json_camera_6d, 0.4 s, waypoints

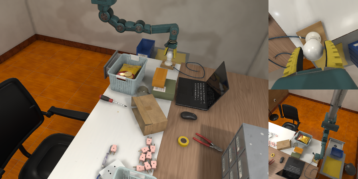R 311 -294 1733, -4 75 66, -86 -36 35, 67. Base. Camera 1439, 4 -75 -66
{"arm": {"position": [0.311, -0.294, 1.733], "rotation": [-0.501, 0.554, -0.665, -0.864, -0.357, 0.354], "gripper": 0.067}, "base": [0.000, 0.000, 0.000]}

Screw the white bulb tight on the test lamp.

{"arm": {"position": [0.311, -0.295, 1.733], "rotation": [-0.498, 0.555, -0.667, -0.866, -0.355, 0.351], "gripper": 0.048}, "base": [0.000, 0.000, 0.000]}
